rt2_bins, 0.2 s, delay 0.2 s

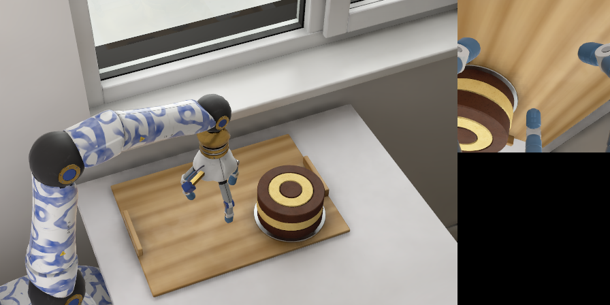R 449 8 111, 2 0 -100, 18 98 0, 100, tips 0 -64 147, 48 27 147, -49 28 147. Base. Camera -134 -906 1379, 39 57 -72, 82 -57 -1

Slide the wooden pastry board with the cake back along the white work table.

0 97 142 120 128 128 100 96 128 126 128 123 125 128 132 126 128 128 128 128
